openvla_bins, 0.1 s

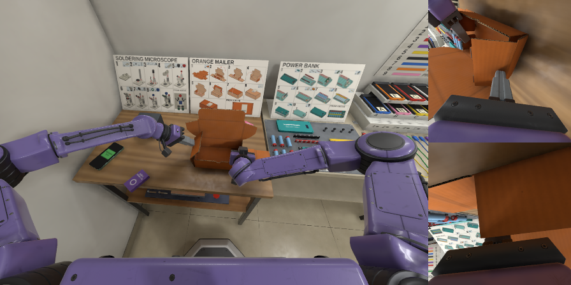R 125 36 691, 15 -30 94, -99 -13 11, 2. L -101 0 669, 67 26 70, -74 37 56, 0. Base. Head 0 52. Camera 1436, 0 -62 -78

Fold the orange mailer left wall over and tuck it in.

128 128 128 128 128 128 0 128 128 128 128 128 128 0 128 128 128 128 128
